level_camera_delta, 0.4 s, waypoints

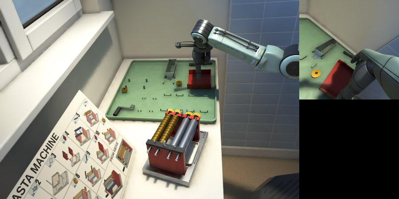R 161 642 1089, 2 100 -1, 18 1 98, 83, tips 20 -13 147, 20 126 148, 8 53 92, -13 48 81. Base. Camera 720, -7 59 81, 99 11 0

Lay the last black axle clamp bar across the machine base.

R505496527494497501476t500516501i500481502m500499498r500500499
